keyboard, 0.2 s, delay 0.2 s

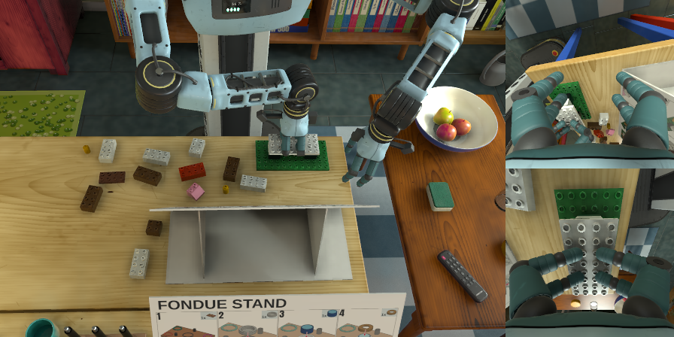R 130 952 721, 0 100 0, -2 0 100, 14, tips 19 -15 109, 19 15 109, -19 15 109, -19 -15 109. L 281 919 638, -20 98 3, -17 0 -98, 72, tips 19 44 131, 19 -44 131, -19 -44 131, -19 43 131. Base. Camera 1001, 3 83 56, 100 -4 0

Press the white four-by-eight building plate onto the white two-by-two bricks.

R> f4 x14
